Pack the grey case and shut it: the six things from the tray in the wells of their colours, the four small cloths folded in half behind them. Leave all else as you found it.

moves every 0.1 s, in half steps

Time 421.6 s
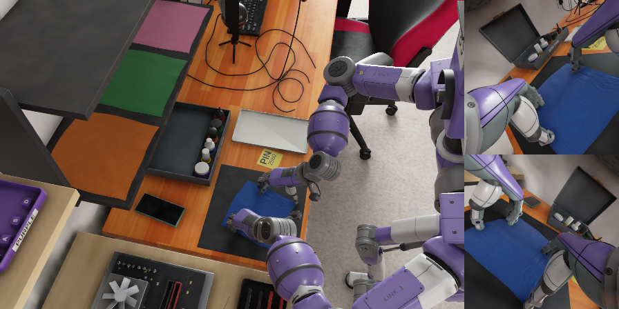C555 R529777405497600498406498533096t515489623i521601626m504602625r487602622e575713468 L506777375500600503573502432055t515490624i521422625m504418625r487421622e547708288

R500492500t500501500 L497496501t500501500i500493500m500497501r500494500
R499484502 L497486501t500504500i500491500m500495501r500492500
R499484502t500502501 L500484500
R500492500t500502501 L500490500m500498500
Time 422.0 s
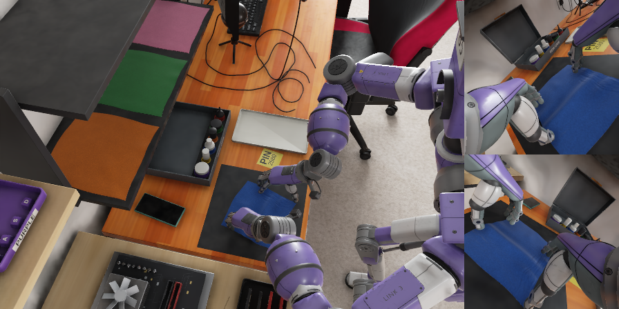C555 R529775405497600498406498533096t515490624i521601626m504602625r487602622e575712469 L506775375500600503573502432062t515492625i521415625m504415626r487415622e547707288

Lt500501500
hold
Rm500499500r500499500 Lt500499500i500501500m500501500r500501500
R482508504500496500500t500506500i500494500m500493500r500494500 L503508504500496500500t500495500i500505500m500505500r500505500
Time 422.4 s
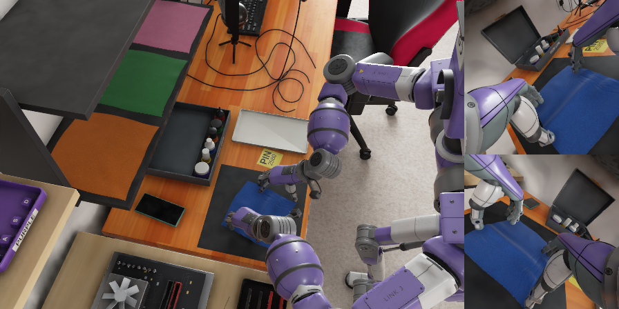C555 R529775405497600498406498533094t515492624i521601626m504601625r487602622e575712469 L506775375500600503573502432063t515493624i521414625m504414626r487414622e547706288

R458520507501488498500t500511500i500489500m500488500r500488500 L507522508500490500500t500489500i500506500m500506500r500506500
R462518507501488498500t499511500i500490500m500488500r500488500 L505522507500490500500t500489500i500510500m500507500r500506500
R482508504t499510499i500491499m500488500r500488500 L503510504t500494500i500504500m500502500r500506500
Rt500499500i500490499m500488500r500488500 Lt502479497i500511499m500506499r500505500
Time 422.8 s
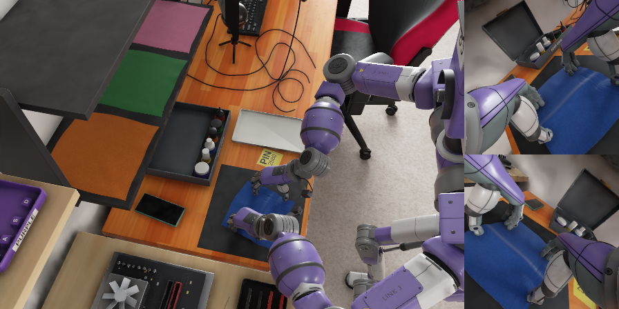C555 R523777406498600499404498527076t515499624i521590626m504590625r488590622e574711469 L507777376500600503577502436051t513487625i521422625m504421626r487420622e547709289

Ri500489500m500488500r500488500 L500508500500500500500t504464490i500518496m500511497r500505500
Ri500489500m500488500r500495500 Lt505458487i500520495m501513497r500504500
Rt501515500i500496500m500500499 Lt504472490i500516496m501512498r500508500
Rt502533498i500490499m500497499r500501500 Lt501495500i500506500r500509500
